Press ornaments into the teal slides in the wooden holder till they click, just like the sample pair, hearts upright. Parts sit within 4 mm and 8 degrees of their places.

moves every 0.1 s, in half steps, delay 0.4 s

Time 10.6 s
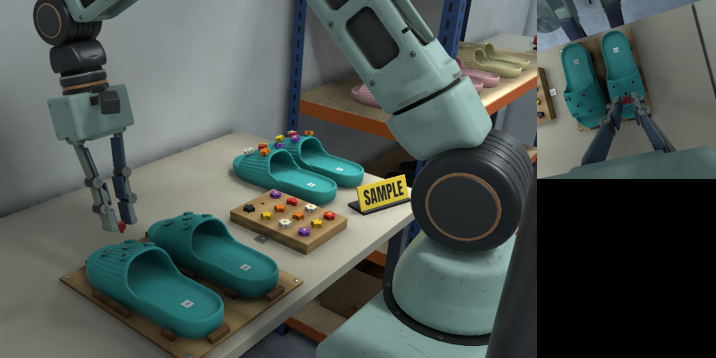C525 R452607440522596482437500422020e505497418

R506530495
R506532495
R506532495
hold
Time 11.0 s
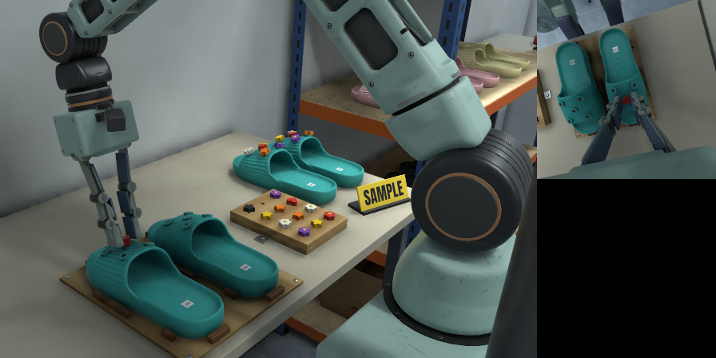C525 R454612439522596482437500422020e504498418

hold
R503514498
R500498500
R498496501
hold
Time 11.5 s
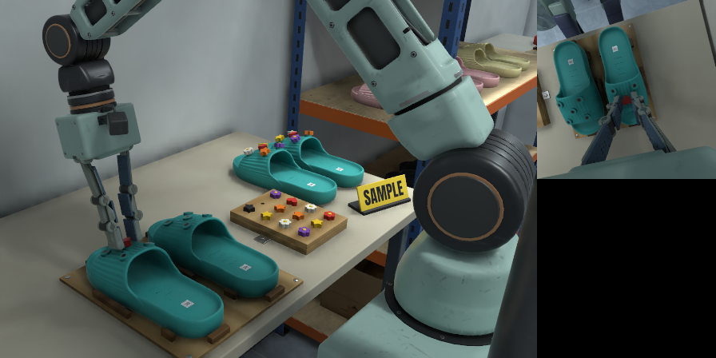C525 R454612439521596482437500422021e504498418

R500496500
hold
hold
hold
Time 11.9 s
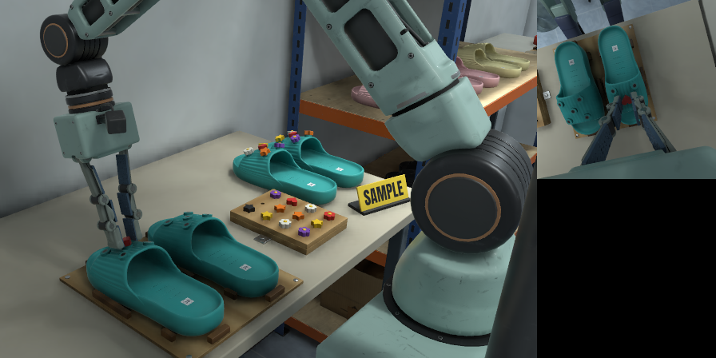C525 R454612439522596482437500422021e505498418

R500502500
R502504499
R502504499
hold
hold
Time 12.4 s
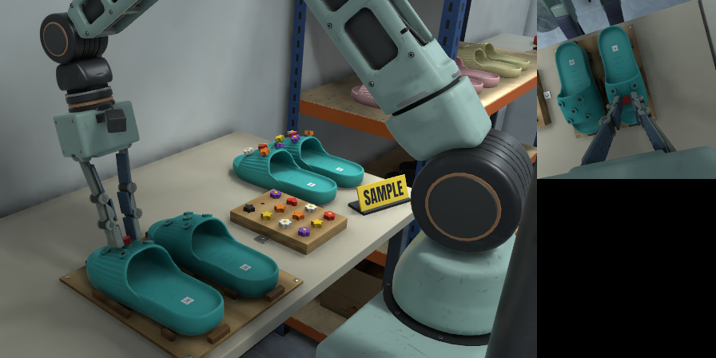C525 R454612439522596482437500422021e505498418

R500500500500500500510
R500500500500500500506
hold
hold
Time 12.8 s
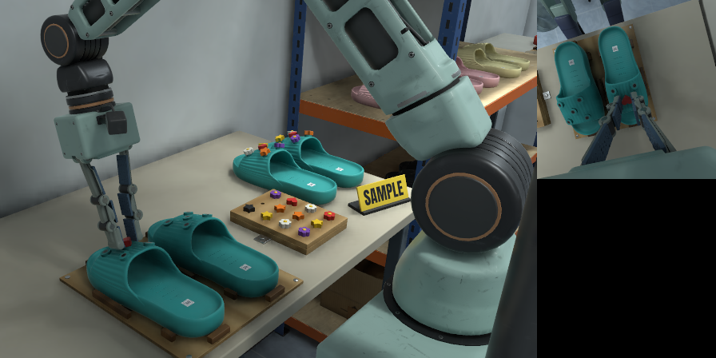C525 R454612439522596482437500422021e505498418

R498494501
R495482504
R502468513501500502500
R519460525502498503500
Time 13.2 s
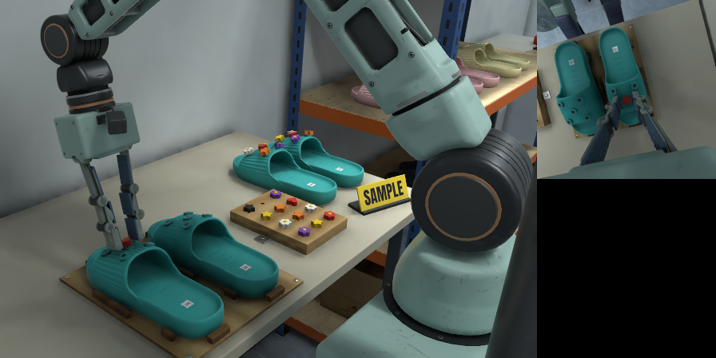C525 R454612439522596482437500422027e505498418

R545462539505498506500
R569474551506496508500
R585486556506496508500
R591494557506496508500
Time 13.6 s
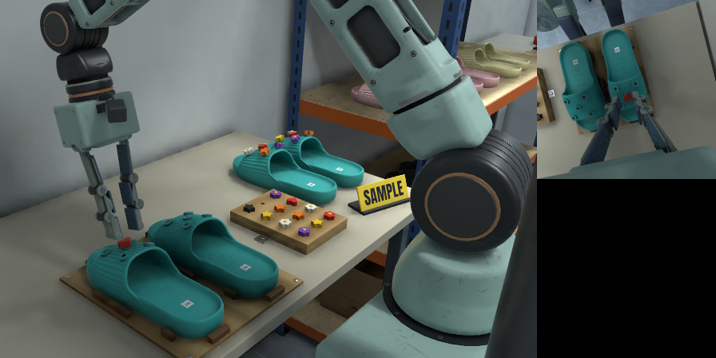C525 R454607441521596483437500422027e506496417

R590502555506494508500
R588508553508494507500
R590512555508496507500
R590514552506496508500
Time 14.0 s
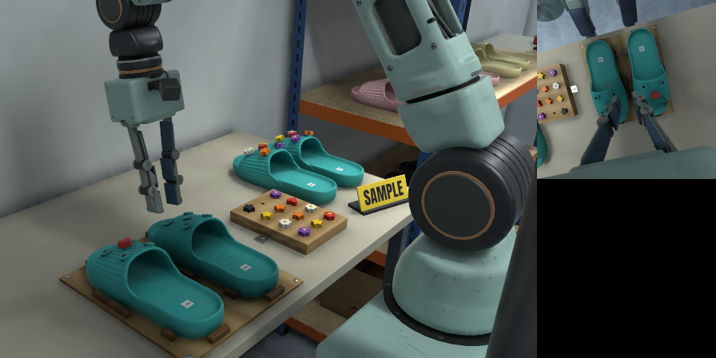C525 R469602452516598487439499420027e517489417

R589520551506496508500
R589526551508496507500
R583530550508496507500
R577538545506496508500
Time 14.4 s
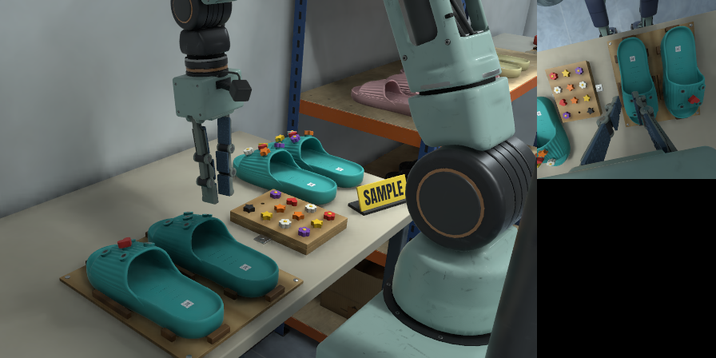C525 R489604464509599492443499418027e529483416

R562544536505496506500
R539544521505496504500
R518532511504498502500
R508514504
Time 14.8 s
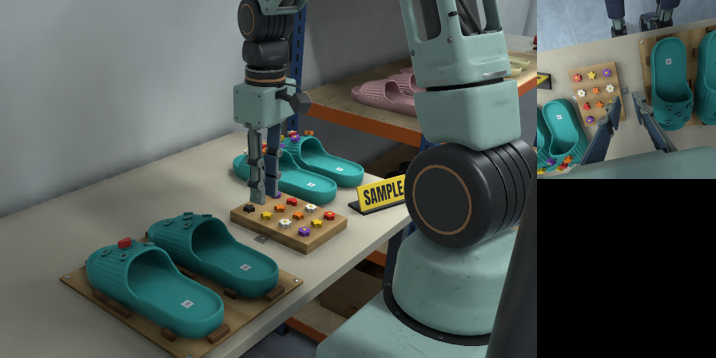C525 R508610475503600497445499416027e537482418

hold
hold
hold
R497514500
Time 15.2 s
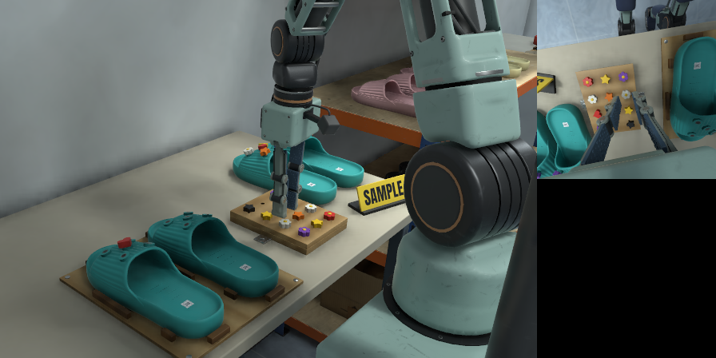C525 R515618480500600500447499415027e539484424

R497528500
R497532500
R500524500
R500512500
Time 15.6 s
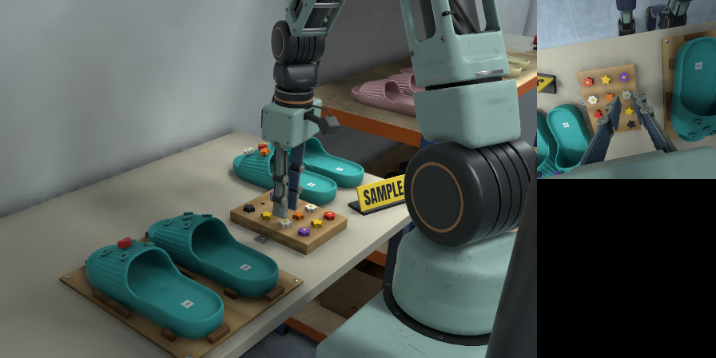C525 R515619480500600500447500415027e539484424

hold
hold
hold
R500500500500500500473
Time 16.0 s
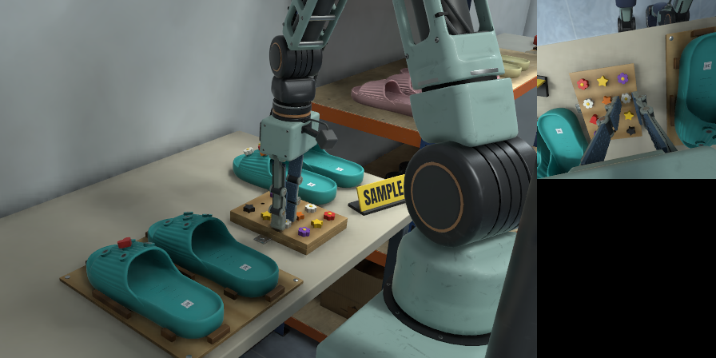C525 R515624479500600500447500415027e537486428

hold
hold
hold
hold
hold
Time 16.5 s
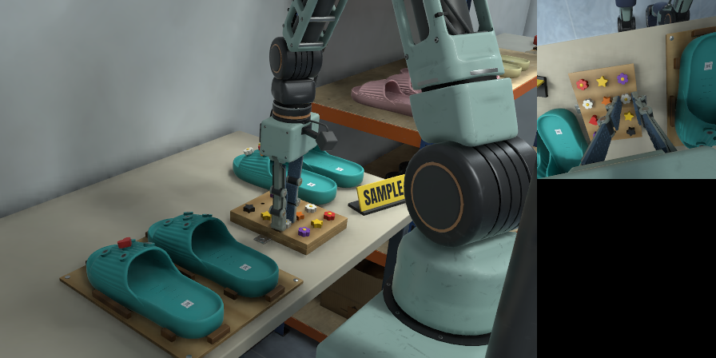C525 R515625479500600500447500415022e537486428

R500492500
R500480500
R493464498500500497500
R484448492501502494500
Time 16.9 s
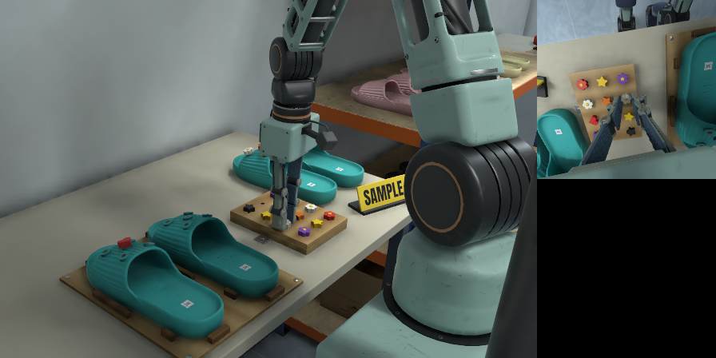C525 R515625479500600500447500415021e536486428

R465440481501504492500
R441444469500504490500
R424454462499504488500
R416464456499506488500
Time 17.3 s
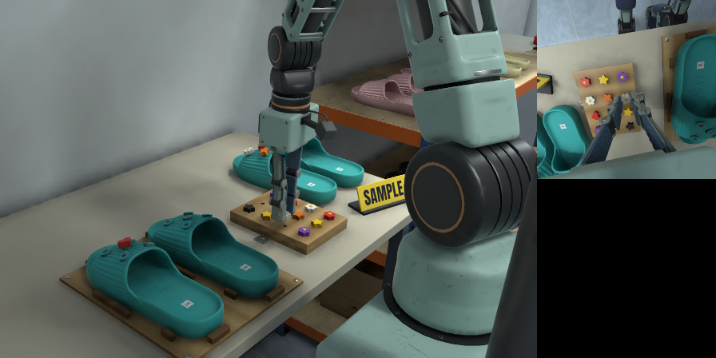C525 R514619479501600500447501415021e537484425

R415474454500506490500
R415480454500504490500
R413484455500504490500
R411488452500504490500
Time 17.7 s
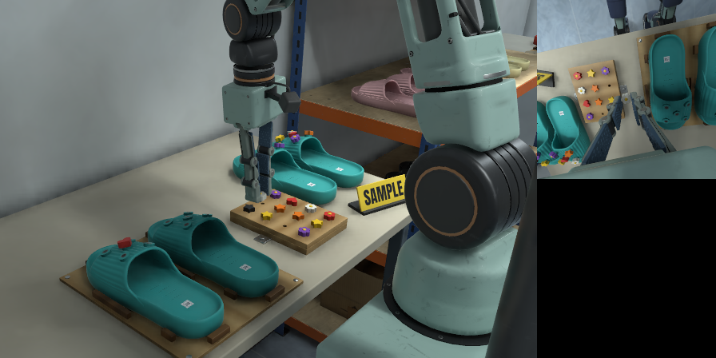C525 R501607472509600500444505417021e535482416

R411490452500504490500
R412494454500506490500
R411496452500506490500
R411498452500504490500
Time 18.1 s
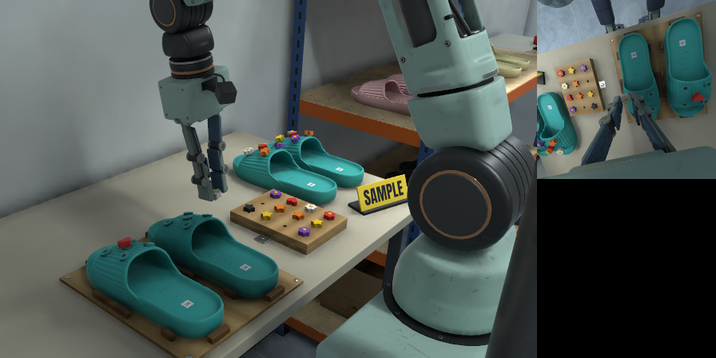C525 R482603462517598501442511419021e526484413

R412502454500504490500
R411506452500506490500
R418514454498504491500
R435522461500504493500
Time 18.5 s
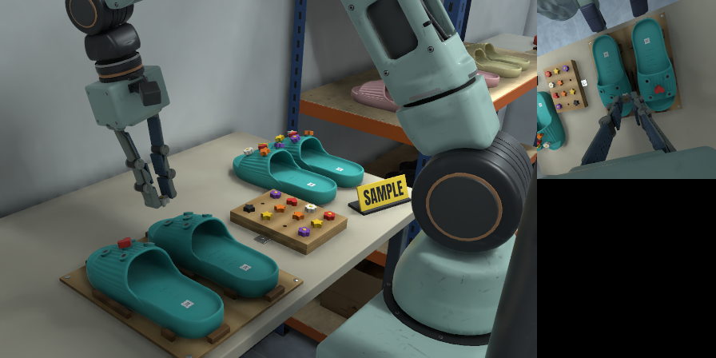C525 R462601451526597500440516422021e513490413

R458522474501504494500
R483516488
R499508498498500501500
hold
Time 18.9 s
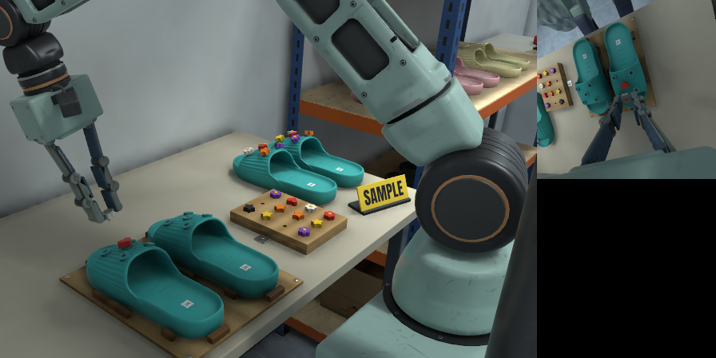C525 R444603441534594499439521424021e498501412

hold
hold
R510516497
R518530494
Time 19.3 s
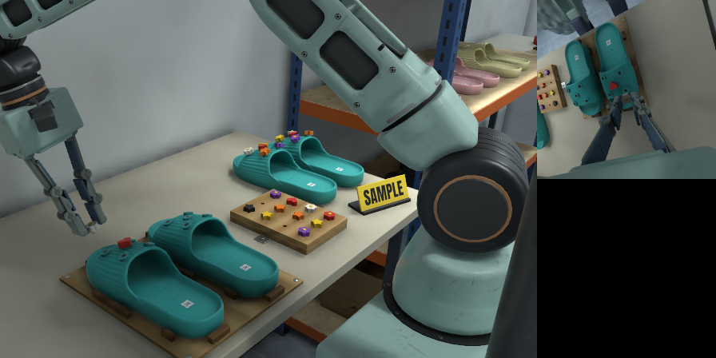C525 R441606438535594499438522425021e492507411

R516532495
R512524499
R508520501
R506518501
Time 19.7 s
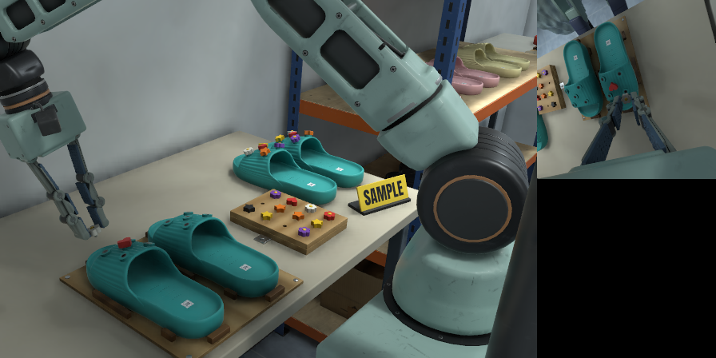C525 R442609438535594498438522424021e493506411

R507524500
R510528500
R510526500
hold
